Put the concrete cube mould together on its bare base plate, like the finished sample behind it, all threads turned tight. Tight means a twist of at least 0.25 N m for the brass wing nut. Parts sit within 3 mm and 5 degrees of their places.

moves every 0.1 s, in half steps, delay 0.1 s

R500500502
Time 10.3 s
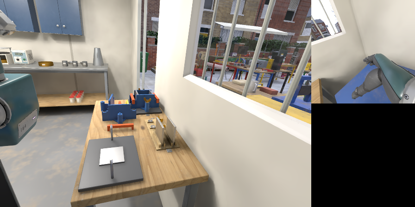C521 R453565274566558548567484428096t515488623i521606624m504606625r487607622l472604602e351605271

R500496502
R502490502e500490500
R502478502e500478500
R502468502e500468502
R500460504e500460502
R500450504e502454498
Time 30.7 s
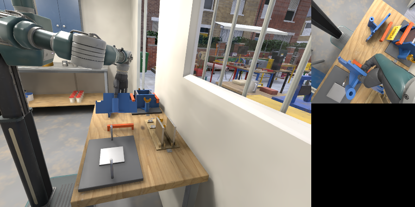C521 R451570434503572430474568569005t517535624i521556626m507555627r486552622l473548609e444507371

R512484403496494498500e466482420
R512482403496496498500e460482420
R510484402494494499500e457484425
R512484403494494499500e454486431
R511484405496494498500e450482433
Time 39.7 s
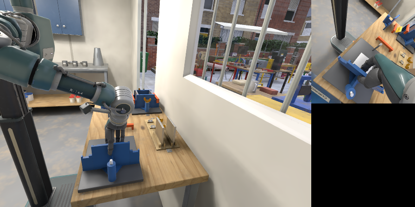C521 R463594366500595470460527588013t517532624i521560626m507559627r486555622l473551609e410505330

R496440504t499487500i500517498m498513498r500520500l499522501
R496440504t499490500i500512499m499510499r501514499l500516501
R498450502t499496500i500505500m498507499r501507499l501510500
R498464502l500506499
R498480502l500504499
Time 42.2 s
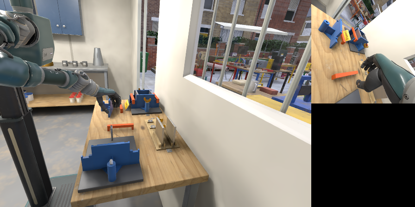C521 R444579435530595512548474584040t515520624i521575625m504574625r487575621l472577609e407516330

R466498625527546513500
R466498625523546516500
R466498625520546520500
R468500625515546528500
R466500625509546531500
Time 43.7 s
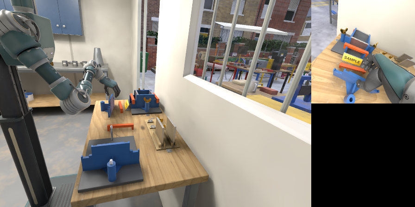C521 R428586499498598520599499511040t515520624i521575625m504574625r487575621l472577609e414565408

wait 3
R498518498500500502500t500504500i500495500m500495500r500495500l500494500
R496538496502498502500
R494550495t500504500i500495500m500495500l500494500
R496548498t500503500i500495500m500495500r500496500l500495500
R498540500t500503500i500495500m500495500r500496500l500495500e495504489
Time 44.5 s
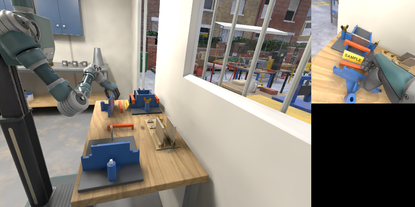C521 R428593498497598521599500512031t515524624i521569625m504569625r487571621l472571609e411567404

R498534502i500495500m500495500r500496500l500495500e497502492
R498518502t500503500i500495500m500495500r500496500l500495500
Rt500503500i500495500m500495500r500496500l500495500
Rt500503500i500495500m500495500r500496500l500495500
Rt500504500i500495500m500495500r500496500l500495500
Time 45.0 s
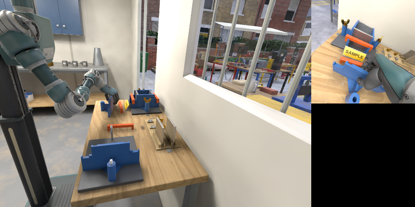C521 R428599498497598521599500512019t515527624i521561625m504561625r487564621l472563609e410567403

Rt500504500i500495500m500495500r500496500l500495500
Rt500499500i500495500m500495500r500496500l500495500
Ri500495500m500495500r500496500l500495500
Ri500494500m500495500r500496500l500496500
Rt500507499i500498499m500499499r500492500
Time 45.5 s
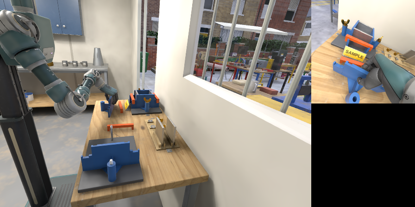C521 R428598498497598521599500512012t515527624i521554626m504554625r487558621l472555609e410567403

Rt501519495i500492496m500497498
Rt503532489i499487493m500494496r500493500l501496500
Rt504538483i499482491m501491496
Ri498482491r501494497
Rt504537483i499481491m501490496r502492497
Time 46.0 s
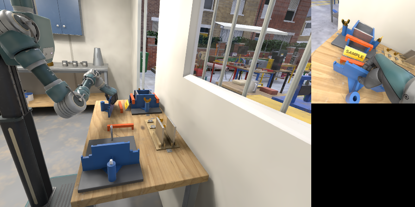C521 R427598498497598521599500513004t515532624i520551624m504551624r487551622l472551609e410568403

Rm500491495l501498499
Rr502494497
Rt505537482r501493497
hold
R500500500500502502500
R504502500498502520500
R510504501494502538500
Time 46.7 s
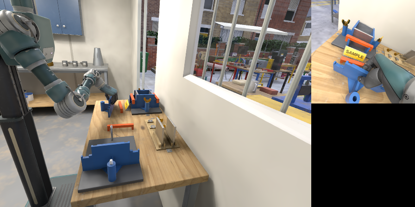C521 R427598498495598521599502513004t515532624i520550625m504551624r487550622l472550609e411567403

R514506501493502550500
R516508502493502554500i499483492m501492496
R514512503493502554500e516488522
R510514503493502556500
R506516503495502556500
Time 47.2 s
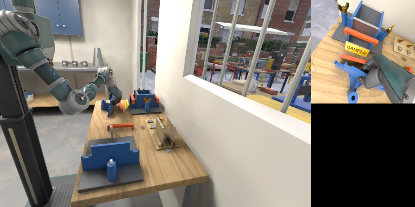C521 R431599498456588516590543511004t515531624i520550625m504551624r487550622l473549609e414564408

R502516502495500552500e518484524
R494506501496500538500i499482491r502492496e525480514
R490492503498500522500
R488478503499500510500e520484504
R494464503e526478503
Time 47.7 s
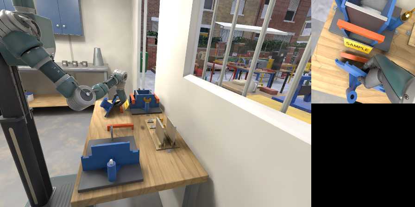C521 R432601498431571514572569509005t516533624i521552626m504552625r486551622l473549609e418561411

R500448504r502493497e536468500
R504434502e542460500
R504422502e550448499
R504406500e557440497
R504404498e559434496
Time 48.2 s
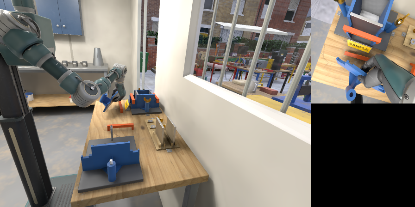C521 R431588499431571514572568510005t517534624i522555626m504554626r487552623l473549609e429551409

R502414500e555432497
R500436500e543438496
R500452500e532450497
R500472500e518470498
Re508488501
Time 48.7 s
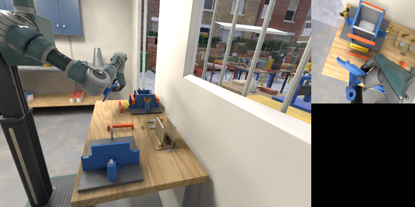C521 R431573499431571514572568510005t517534624i522555626m504554626r487552623l473549609e438539408

R500492500
R500492500500502504500
hold
R500492500499500506500
hold
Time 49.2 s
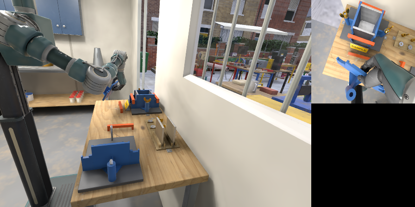C521 R431572499431570514572569509005t517534624i522555626m504554626r487552623l473549609e438539408

hold
hold
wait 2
R498492498
hold
hold
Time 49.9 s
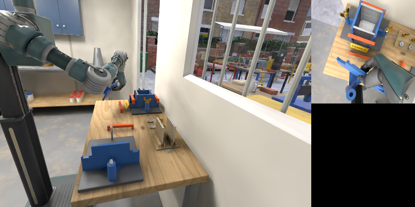C521 R431572498430570514571570509005t517534624i522555626m504554626r487552623l473549609e438539408

hold
R503490486500504504500
R507490469500510504500
R514488443500518502500
R515488425500522502500
R521486408500528504500e493498405
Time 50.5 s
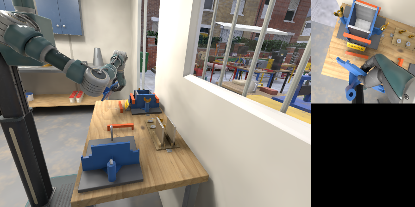C521 R433572491432570520572569503005t517535624i522555626m504554626r487552623l473549609e438540397

R522486396500530504500e486494394
R525484392500532504500e479492389
R523486392498532504500e472490391
R522486396498534504500e468484394
R524486396500534502500e462478394
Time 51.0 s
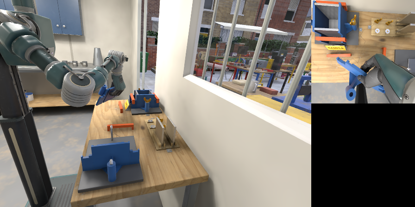C521 R439571465439570538570570483005t517535624i522555626m504554626r487552623l473549609e431538369

R522486396500532502500e456472395
R522486394500532504500e452464397
R520484393500532504500e445458400
R522486394500532502500e441452406
R522486394500532502500e436446409
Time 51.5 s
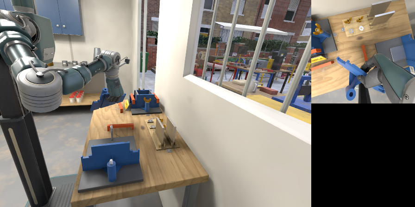C521 R446569438453570554561570463005t517535624i522555627m504554626r487552623l473549609e418530344

R522486394500534502500e436436417
R520484393502534502500e435426425
R520484395502532502500
R520484395498532500500
R520484395492532495500
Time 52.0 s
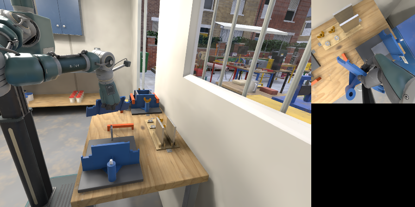C521 R452568412471570565548569447005t517535624i522555627m504554626r487552623l473549609e402512327

R518488399488532495500
R517494407486530495500
R514510421486526497500
R510524439488520497500
R503530464488512497500
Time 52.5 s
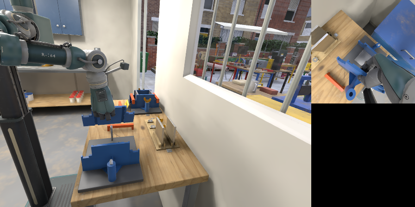C521 R458570388491579561536560428005t517535624i522555627m504554626r487552623l473549609e393499321

R501526486488506497500
R498512500
R496500502
hold
hold
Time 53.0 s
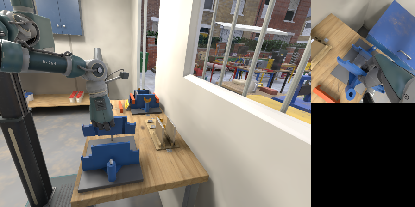C521 R459576385495583556534554423005t517535624i522555627m504554626r487552623l473549609e394502322

hold
R498488502
hold
hold
hold
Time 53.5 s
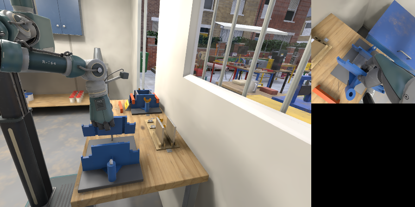C521 R459576385495583556534554423005t517535624i522555627m504554626r487552623l473549609e394502322

R501496506502498500500
R505502511502494500500
R505500509
hold
R498494500
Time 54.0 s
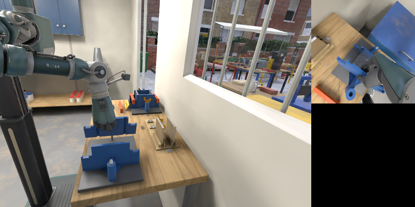C521 R460578386494583555536554424005t517535624i522555627m504554626r487552623l473549609e395505323

R496498502
R494500503
R496498504
R496496504
R496496504
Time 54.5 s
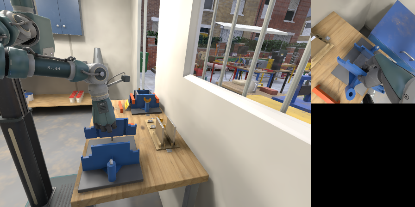C521 R459580387494583555536554424005t517535624i522555627m504554626r487552623l473549609e396506323

R496494502
R498494502
R498492502
hold
hold
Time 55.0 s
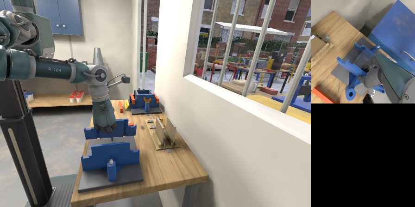C521 R459581387494583555536553423005t517535624i522555627m504554626r487552623l473549609e396507323

hold
hold
R498488504
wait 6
R493482509494502497500
R490476517485504492500
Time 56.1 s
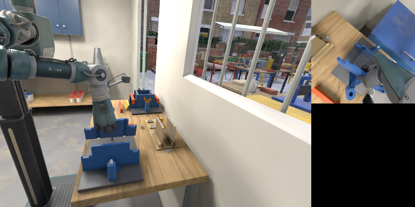C521 R459581387494584555536553423005t517535624i522555627m504554626r487552623l473549609e396507323

R490474521479502492500
R490478523479502492500
R490484523481500492500
R488488523485500492500
R488498519490500495500
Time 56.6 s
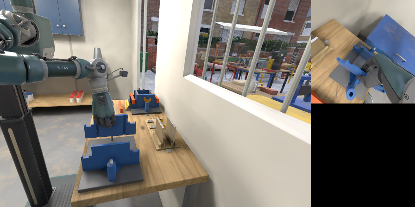C521 R458578391502593537538533414005t517535624i522555627m504555626r487552623l473549609e402516328

R490508515494502495500
R491524513498500498500
R491540513
R495540510
R493538507
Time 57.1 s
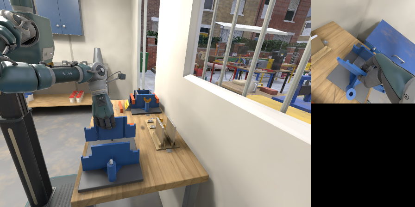C521 R458584392505595531539527412005t517535624i522556627m504555626r487552623l473549609e403521330

R493526507
R493516507
R495504508
hold
hold
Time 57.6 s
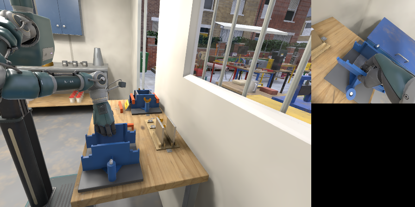C521 R458591392505595531539527412005t517535624i522556627m504555626r487552623l473549609e403524331

hold
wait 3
R493496507504504500500
R491500507
R491504507504504500500
R493506507
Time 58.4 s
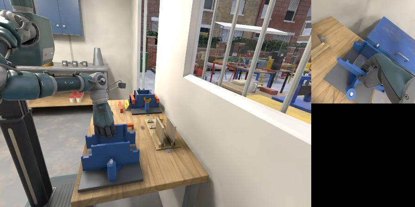C521 R457592392506595531538527411005t517535624i522556627m504555626r487552623l473549609e403524331

R495508508
R495506508
R495504508
R493502507e500498502
R495500508e502496502
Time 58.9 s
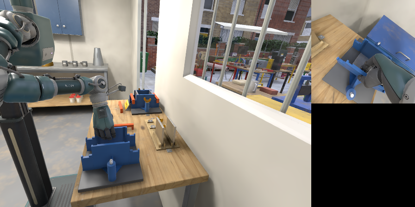C521 R457595392506595531537527411005t517535624i522556627m504555626r487552623l473549609e402526331

Re500496500
hold
R493500507504500502500
R495510508502500500500t502526489i498482492m500491495r501494497
R495508508t500509497i499494498m500497499r500498499
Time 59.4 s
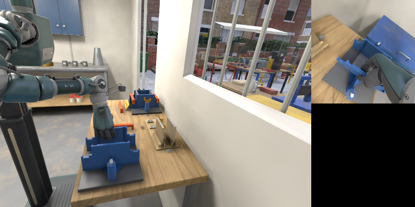C521 R457595392506595531537526411005t517535624i522555626m504554626r487552623l473549609e403526332

R493506509502500502500t500499500i500501500m500501500r500501500l500501500
R495506508t500499500i500501500m500502500r500502500l500502500
R495504508t500498500i500502500m500502500r500502500l500503500
R493502505t500498500m500502500r500502500l500503500
R491498505t500495500i499505499m501506500r501504499l500506500
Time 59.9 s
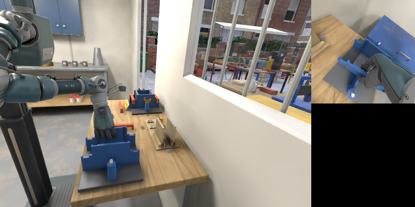C521 R457595393506595531537527411012t517532624i522560627m504559627r486556623l473552609e403526332

R492478503t499490500i500513498m501513499r500514498l499517501
R494456501t499486500i499517496m501513498r500523498l500517501
R494442499t499489501i499514498m500512499r502516498l498517501e503466488
R494440499t499495501i499505500m499505500r501507499l500510500
R496448500i500499501m499502500r501499500l500507499
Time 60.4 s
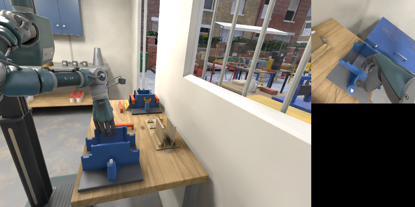C521 R457584393506595532537527411043t516518624i521578624m505575625r488577621l472574610e404521330

R498462500i500497501
R498480502
R498492502
Ri500499500
hold
hold
